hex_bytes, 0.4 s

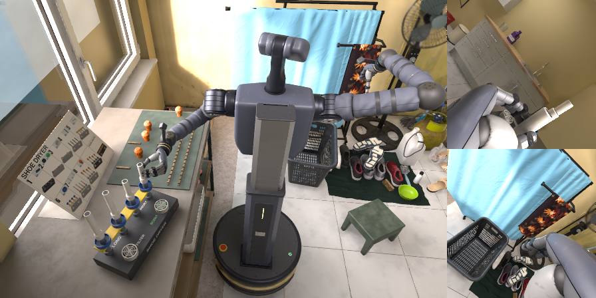R 682 815 1286, 0 100 0, 11 0 99, 96, tips 15 -12 123, 21 106 124, 4 106 125, -13 107 122, -28 104 102. L -329 888 792, -73 -3 -69, -69 -1 73, 15, tips 20 -31 124, 26 -61 125, 11 -61 125, -10 -42 56, -22 -41 51. Base. Camera 1113, -1 70 72, 100 1 0

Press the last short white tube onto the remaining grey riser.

80080080080080080000080080080080080080080080080080080080080080080077C7FA7F4800800800FFF8008008008008008008008008008077F17FE800800800800800800
